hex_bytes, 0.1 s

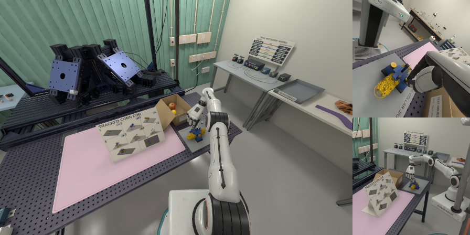R 152 761 656, -8 99 -8, -69 -11 -72, 0, tips 20 59 175, 23 76 179, 9 61 101, -14 57 90, -30 56 81. Base. Camera 848, 0 70 71, 100 0 0

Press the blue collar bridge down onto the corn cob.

7FE7FC8137FB7F982EFFF8008008008008008008007FC7F38017FF7F0800800800800800800
